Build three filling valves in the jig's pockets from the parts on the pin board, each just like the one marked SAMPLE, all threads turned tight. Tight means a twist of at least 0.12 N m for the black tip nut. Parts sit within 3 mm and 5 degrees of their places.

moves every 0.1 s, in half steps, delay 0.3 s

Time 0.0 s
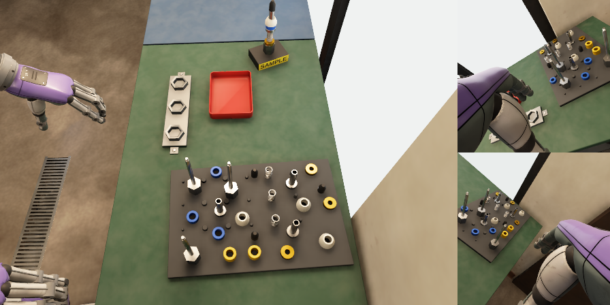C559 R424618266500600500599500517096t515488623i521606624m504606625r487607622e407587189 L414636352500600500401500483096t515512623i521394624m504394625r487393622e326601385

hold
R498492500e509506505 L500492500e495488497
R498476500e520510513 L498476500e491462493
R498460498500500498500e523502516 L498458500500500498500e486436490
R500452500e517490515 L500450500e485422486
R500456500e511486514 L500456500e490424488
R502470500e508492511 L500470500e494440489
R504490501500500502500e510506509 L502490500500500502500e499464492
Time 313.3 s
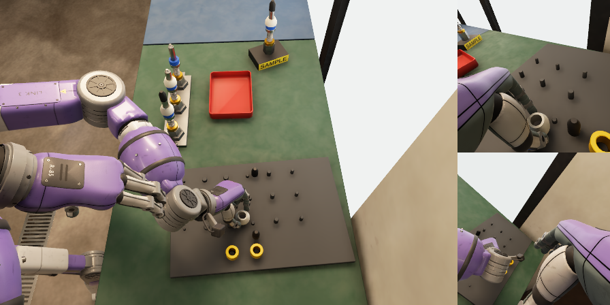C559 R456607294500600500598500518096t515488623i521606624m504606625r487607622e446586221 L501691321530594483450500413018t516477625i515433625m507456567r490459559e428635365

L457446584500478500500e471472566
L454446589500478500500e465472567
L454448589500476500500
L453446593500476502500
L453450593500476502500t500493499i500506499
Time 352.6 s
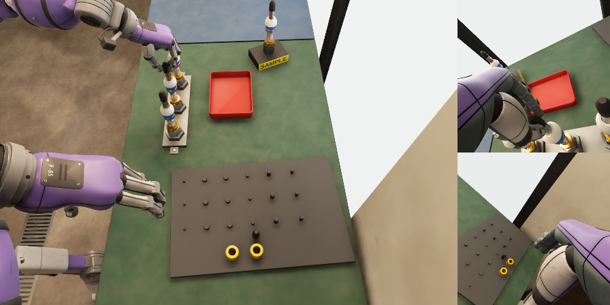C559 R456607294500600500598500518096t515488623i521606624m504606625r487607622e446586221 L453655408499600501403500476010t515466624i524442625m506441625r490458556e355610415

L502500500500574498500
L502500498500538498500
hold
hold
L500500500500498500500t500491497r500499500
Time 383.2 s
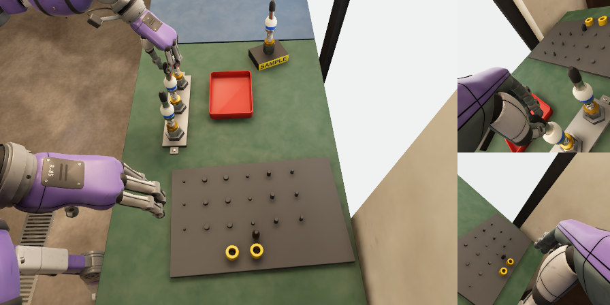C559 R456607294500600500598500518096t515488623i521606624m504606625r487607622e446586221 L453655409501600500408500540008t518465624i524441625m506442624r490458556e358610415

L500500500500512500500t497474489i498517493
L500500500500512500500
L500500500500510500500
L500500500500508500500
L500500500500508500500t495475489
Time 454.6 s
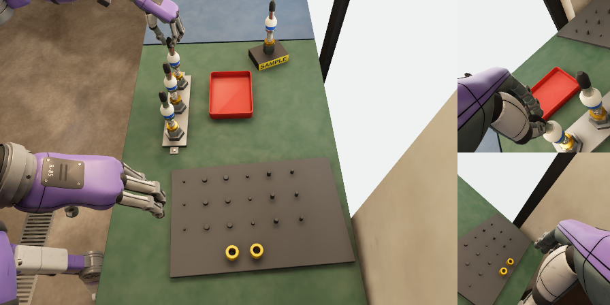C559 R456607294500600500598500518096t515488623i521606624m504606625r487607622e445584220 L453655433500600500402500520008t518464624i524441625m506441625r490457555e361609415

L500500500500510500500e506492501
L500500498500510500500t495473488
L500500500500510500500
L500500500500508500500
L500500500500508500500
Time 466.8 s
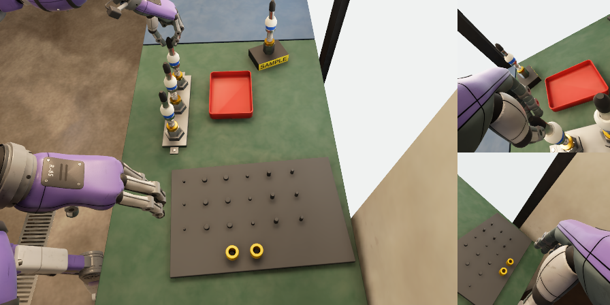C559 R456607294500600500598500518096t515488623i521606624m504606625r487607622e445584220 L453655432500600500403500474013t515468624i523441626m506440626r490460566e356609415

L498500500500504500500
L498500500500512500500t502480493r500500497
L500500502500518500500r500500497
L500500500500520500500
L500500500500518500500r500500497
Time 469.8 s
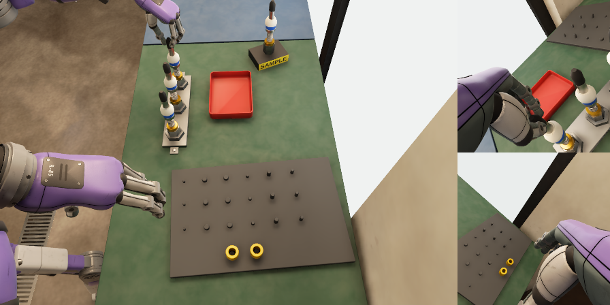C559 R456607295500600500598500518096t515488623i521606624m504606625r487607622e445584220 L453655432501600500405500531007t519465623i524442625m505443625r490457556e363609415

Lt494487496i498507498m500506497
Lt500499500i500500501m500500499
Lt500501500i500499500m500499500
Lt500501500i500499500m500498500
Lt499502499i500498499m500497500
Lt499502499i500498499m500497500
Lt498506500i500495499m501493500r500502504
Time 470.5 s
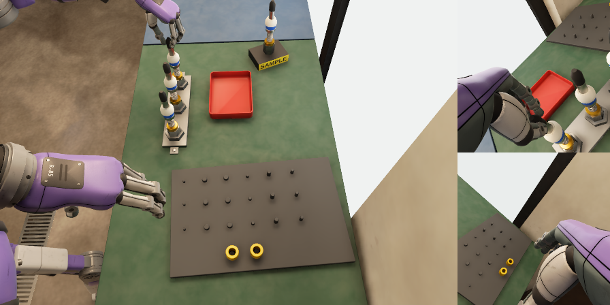C559 R456607294500600500598500518096t515488623i521606624m504606625r487607622e445584220 L453655432500600500405500531010t520466624i525440626m505442625r490457556e363609415

Lt497504501i499496500m501492500r500501505
Lt497503501m501495501r500501506
Lt497501501m501499501r500501506
Lm500501500
Lr500501503
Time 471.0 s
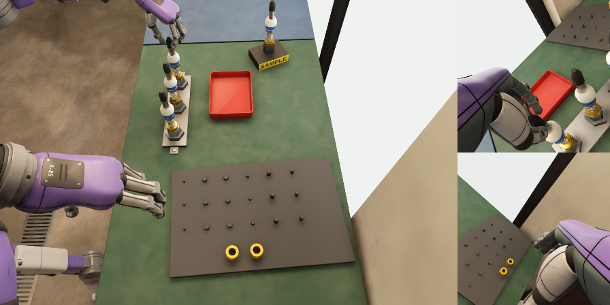C559 R456607294500600500598500518096t515488623i521606624m504606625r487607622e445584220 L453655432500600500405500531021t518471624i524435625m506435625r490458559e363609415

hold
Li500499500r500500501
hold
Lt500494499i500503500m500504500
hold
Lm500504500
Lt500497500i500504500m500504500
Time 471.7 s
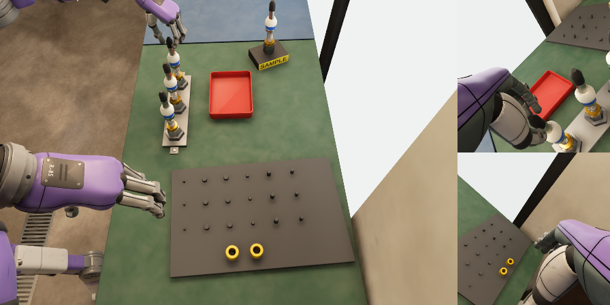C559 R456607294500600500598500518096t515488623i521606624m504606625r487607622e445584220 L453655432500600500405500531023t515472625i524434625m506434625r490460566e363609415

Lt500497500m500504500
Lt500502500i500504500m501500500
Li500502500m500499500
Lt500495499m500503499
Lt501488497i499503499m500506498r500500497
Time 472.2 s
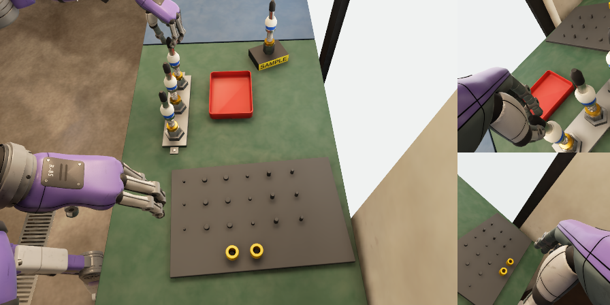C559 R456607294500600500598500518096t515488623i521606624m504606625r487607622e445584220 L453655432500600500405500531014t515468624i524440625m506439625r490460566e363609415

Lt500491498i499502499m500505498
L500500500500496500500t500492498i499504499r500500497
L500500500500490500500t500491498m499505498r500500497
L500500500500486500500
L500500500500484500500m500505498r500500497
L500500500500484500500i499504498r500499497
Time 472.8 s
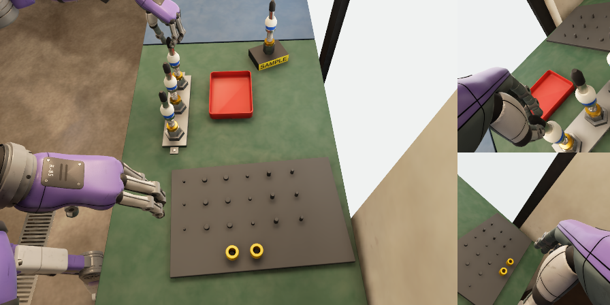C559 R456607294500600500598500518096t515488623i521606624m504606625r487607622e445584220 L453655432500600500404500529011t515466624i523440625m506440625r490460563e363609415

L500500500500484500500
L500500500500488500500r500499497
hold
hold
L500500500500498500500t501493497i500503499m500504498r500499499
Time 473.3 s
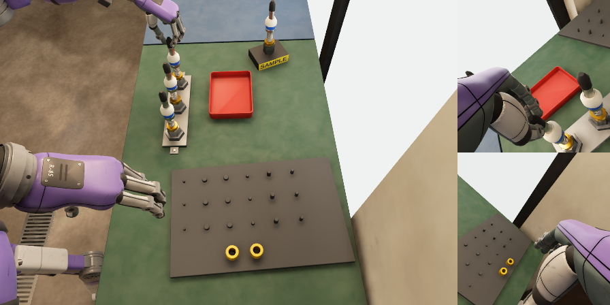C559 R456607294500600500598500518096t515488623i521606624m504606625r487607622e445584220 L453655432500600500401500515011t515466624i523441625m506440625r490459558e360609415

Lt501497499i500501499m500502499r500499500
Lt500501500i500499500m500499500r500500501
L500496500m500499500
L500480500t500502500i500498500m500498500
L500464500t500502500i500498500m500498500
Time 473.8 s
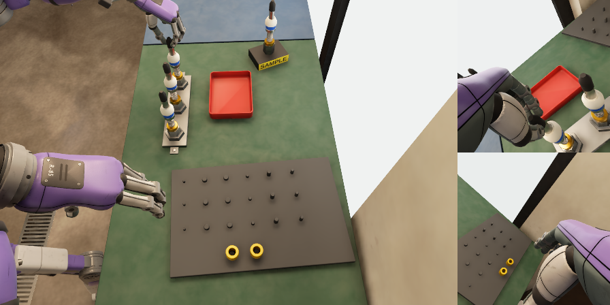C559 R456607294500600500598500518096t515488623i521606624m504606625r487607622e445584220 L453655432500600500401500513012t515466624i524440625m506439625r490457556e360609415

L499454496t500505500i500495500m500496500
L500458488500496500500t500507500i500494500m500494500r500501504
L501474467500488500500r500501505
L501488445500478500500r500501506
L499496425500470500500i500499501r500501505
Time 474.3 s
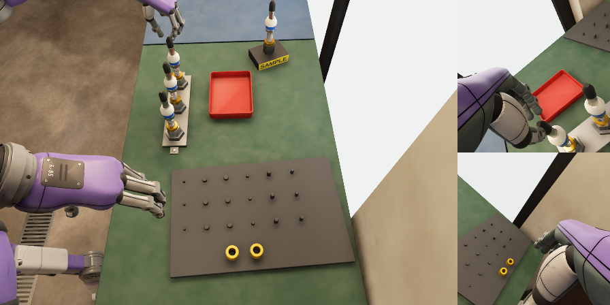C559 R456607294500600500598500518096t515488623i521606624m504606625r487607622e445584220 L453648432500600500401500513020t515471624i524436625m506435625r490458557e360608415

L500500415500464500500
L501504423500468500500r500500502
L502508441500474500500
L500522464498484500500r500500501
L499534484
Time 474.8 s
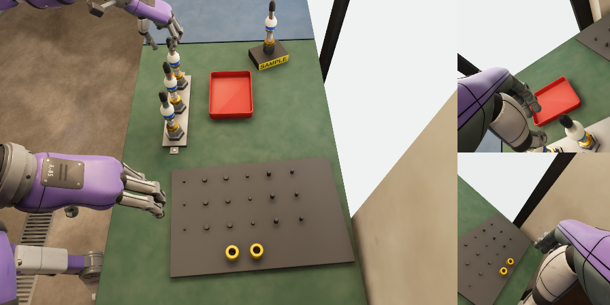C559 R456607294500600500598500518096t515488623i521606624m504606625r487607622e445584220 L453645415500600500401500489029t515475624i524432626m506431625r490460565e356608415

L499540496
L500536500500500500500
L500526500
L500516500
hold
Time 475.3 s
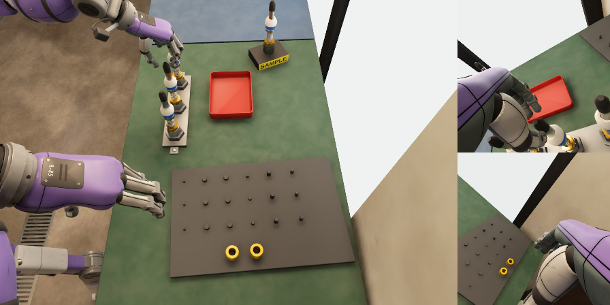C559 R456607295500600500598500518096t515488623i521606624m504606625r487607622e445584220 L453652408500600500402500479029t515475624i524432626m506431625r490460566e355609415

hold
hold
Lt500495500i500506500m500505500
L502500502
Li500507500m500505500
Lt500496500i500507500m500505500
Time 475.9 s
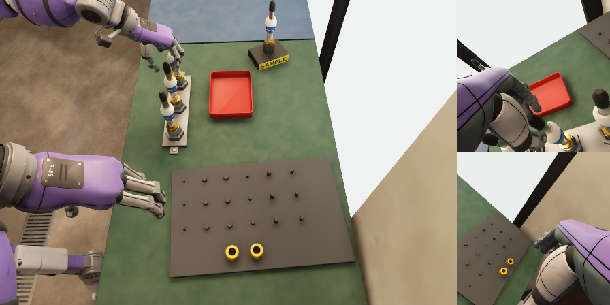C559 R456607294500600500598500518096t515488623i521606624m504606625r487607622e445584220 L453655408500600500402500479029t515475624i524432626m506431625r490460566e355610415

Lt500496500i500507500m500505500
Lt500496500i500507499m500505500
Lt500501500i500501499m500506500
Lt501494498i499505498m500503498
L498500500500508500500t502482494i498509497m499506496r500500497
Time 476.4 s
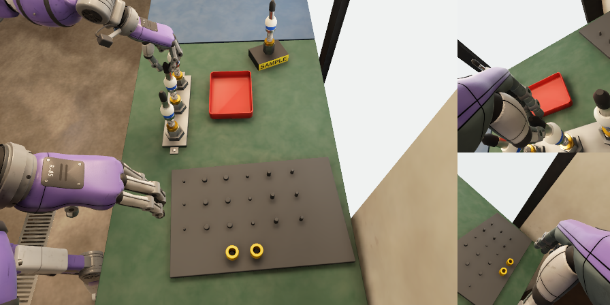C559 R456607294500600500598500518096t515488623i521606624m504606625r487607622e445584220 L453655409500600500402500479013t515469624i524442626m506440626r490460566e355610415

L498500500500516500500t503477492i498511496m499508495
L500500502500520500500t502479493r500500497
L500500500500522500500i497511496r500500497
L500500500500522500500m500509496r500500497
L498500500500520500500r500500497
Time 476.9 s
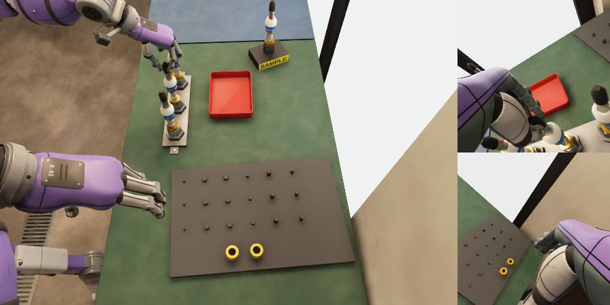C559 R456607294500600500598500518096t515488623i521606624m504606625r487607622e445584220 L453655409500600500401500486009t515466624i524444625m506442625r490460563e355610415

L500500502500520500500
L500500500500518500500t500480492r500499497
L500500500500518500500
L500500500500516500500t499479492i497512495r500499498
L500500500500516500500t499477490i497514494m499511495r500499498
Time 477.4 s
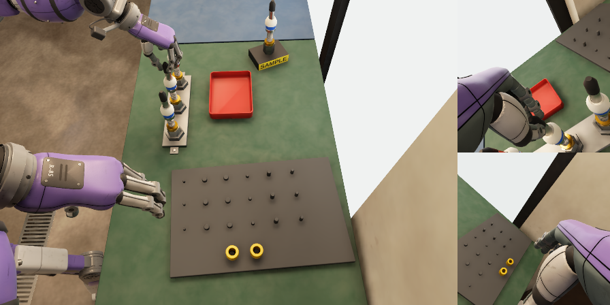C559 R456607294500600500598500518096t515488623i521606624m504606625r487607622e445584220 L453655409500600500400500505008t517466624i524444626m506442625r490460560e355610415

L500500500500516500500t499474489i497516493m499512494
L498500502500514500500t499473488r500499499
L498500502500514500500
L500500500500514500500r500499500
L500498500500514500500
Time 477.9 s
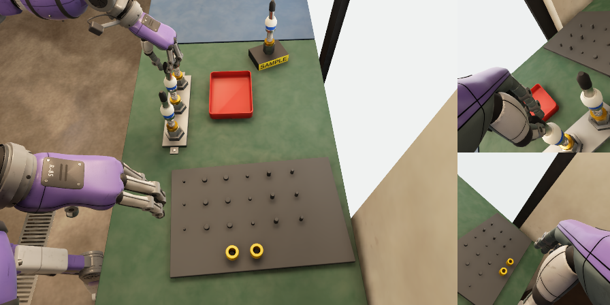C559 R456607294500600500598500518096t515488623i521606624m504606625r487607622e445584220 L453655409500600500402500520007t517465624i525444626m505443625r490458556e356610415

L500498500500512500500t497475489i495514494
L500500500500510502500
L500500500500510502500
L500500502500512500500
L500500502500510500500t495475489m501513494
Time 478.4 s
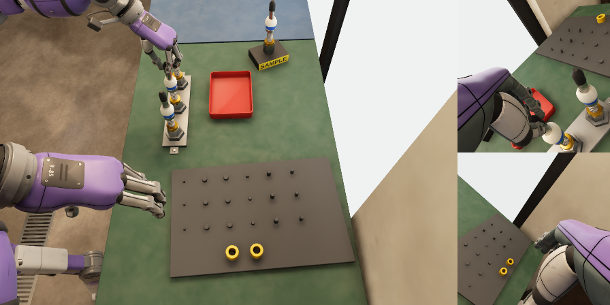C559 R456607294500600500598500518096t515488623i521606624m504606625r487607622e445584220 L453655409501600500405501530006t518464623i524445625m505442625r490457556e357610415

L500500500500508500500
L500500500500508500500
hold
L498500500500504502500
Lt493475489m499513493
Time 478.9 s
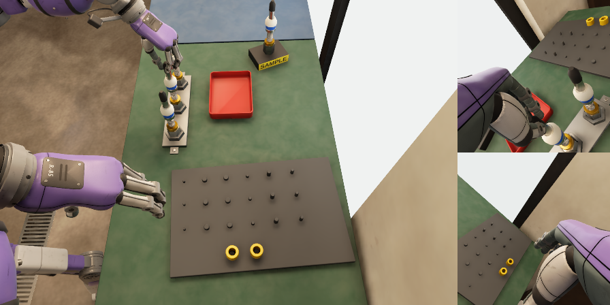C559 R456607294500600500598500518096t515488623i521606624m504606625r487607622e445584220 L453655409500600500408500538007t518465624i523445625m506442625r490457556e358610415

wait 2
L500500502t495483494i499509497m500509496
Lt499496499i500502499m501502499
Lt501501500i500499500m501499500
Lt500501500i499498500m501499500
L500500500t500502500i499498500m500499500
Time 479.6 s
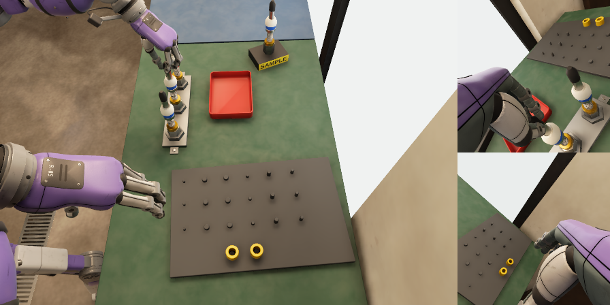C559 R456607294500600500598500518096t515488623i521606624m504606625r487607622e445584220 L453655409500600500408500540007t517465624i524446625m505441625r490457556e359610415

Lt499502500i500497500m500498500
Lt499507500i500491500m500494500r500501502
Lt498506500i500490499m500493499r500502506
Lt498503501i500492500m501497500r500503507
Lt498500500i500498500r500502506
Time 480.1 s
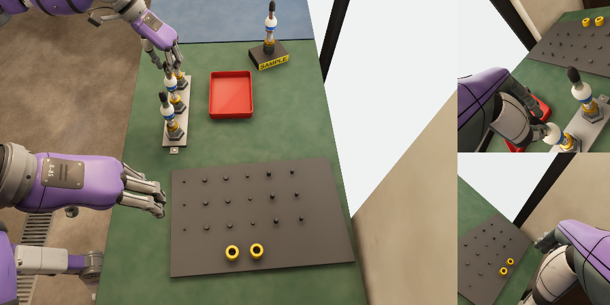C559 R456607294500600500598500518096t515488623i521606624m504606625r487607622e445584220 L453655409500600500409500540014t518468624i523441626m505438625r490457556e359610415

Lr500501504
Lr500500503
hold
hold
L500500500500494500500
